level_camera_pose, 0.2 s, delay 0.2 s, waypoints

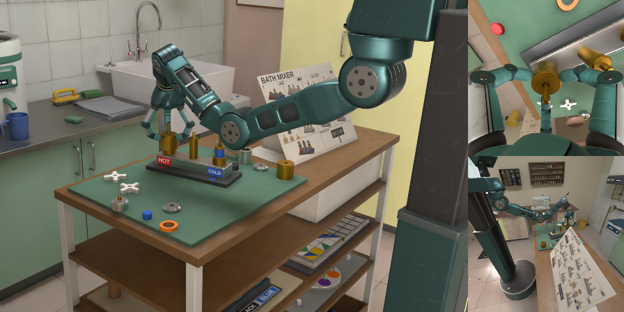R -167 467 1365, 0 100 0, 14 0 -99, 50, tips 0 -35 139, 29 17 138, -28 16 137. Base. Camera 568, 1 35 94, 100 -4 0
R458617591500600500514500401050t500500500i500500500m500500500 B500500500

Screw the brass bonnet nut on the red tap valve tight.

R458617592500600501559500419040t500507497i496498498m503498499
